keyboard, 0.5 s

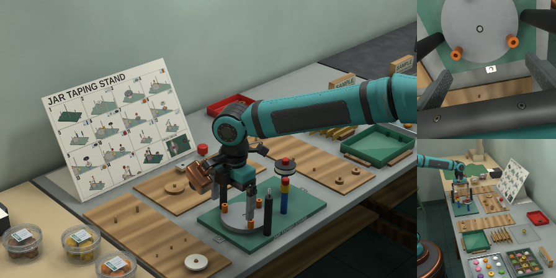R 57 925 1355, 0 100 0, 68 0 -73, 110. Base. Camera 997, 0 48 88, 100 0 0

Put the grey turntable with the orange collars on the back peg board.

> f17
